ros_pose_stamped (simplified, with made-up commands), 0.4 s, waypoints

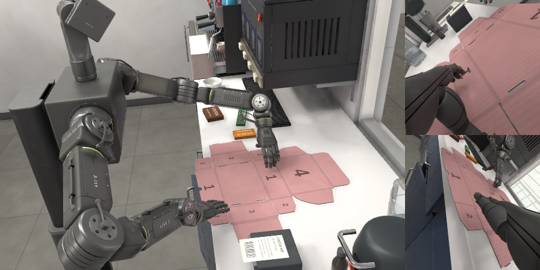R 337 -206 910, 9 11 -99, 63 76 14, 25, tips 46 87 63, 22 120 81, 4 129 86, -14 121 82, -34 104 71. L 583 109 904, -7 -1 -100, -5 100 -1, 81, tips 13 31 89, 18 -110 89, 3 -110 91, -11 -111 88, -26 -105 70. Base. Camera 315 -1042 1725, 4 86 -51, 99 -10 -8
right_pose: {position: {x: 0.3370, y: -0.2062, z: 0.9103}, orientation: {x: 0.338, y: 0.939, z: 0.066, w: 0.025}}
right_gripper: {position: 0.0247}
right_thumb: {thumb_x: 0.0464, thumb_y: 0.0874, thumb_z: 0.0625}
right_index: {index_x: 0.0223, index_y: 0.1204, index_z: 0.0815}
right_middle: {middle_x: 0.0037, middle_y: 0.1291, middle_z: 0.0855}
right_ring: {ring_x: -0.0144, ring_y: 0.1213, ring_z: 0.0818}
right_little: {little_x: -0.0339, little_y: 0.1037, little_z: 0.0712}
left_pose: {position: {x: 0.5826, y: 0.1093, z: 0.9045}, orientation: {x: 0.026, y: -0.999, z: 0.005, w: 0.036}}
left_gripper: {position: 0.0806}
left_thumb: {thumb_x: 0.0131, thumb_y: 0.0307, thumb_z: 0.0886}
left_index: {index_x: 0.0177, index_y: -0.1097, index_z: 0.0895}
left_middle: {middle_x: 0.0032, middle_y: -0.1104, middle_z: 0.0906}
left_ring: {ring_x: -0.0108, ring_y: -0.1108, ring_z: 0.0875}
left_little: {little_x: -0.0261, little_y: -0.1052, little_z: 0.0698}
base: {forward: 0.0000, left: 0.0000, turn_left: 0.000}

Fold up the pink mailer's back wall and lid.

right_pose: {position: {x: 0.2651, y: -0.1517, z: 0.8783}, orientation: {x: 0.347, y: 0.925, z: 0.144, w: 0.054}}
right_gripper: {position: 0.0241}
right_index: {index_x: 0.0222, index_y: 0.1201, index_z: 0.0813}
right_middle: {middle_x: 0.0034, middle_y: 0.1284, middle_z: 0.0863}
right_little: {little_x: -0.0342, little_y: 0.1049, little_z: 0.0704}
left_pose: {position: {x: 0.5820, y: 0.1092, z: 0.9046}, orientation: {x: 0.024, y: -0.999, z: 0.004, w: 0.037}}
left_thumb: {thumb_x: 0.0137, thumb_y: 0.0309, thumb_z: 0.0885}
left_index: {index_x: 0.0176, index_y: -0.1106, index_z: 0.0900}
left_middle: {middle_x: 0.0033, middle_y: -0.1103, middle_z: 0.0913}
left_ring: {ring_x: -0.0106, ring_y: -0.1113, ring_z: 0.0880}
left_little: {little_x: -0.0261, little_y: -0.1056, little_z: 0.0701}
base: {forward: 0.0000, left: -0.0001, turn_left: 0.000}
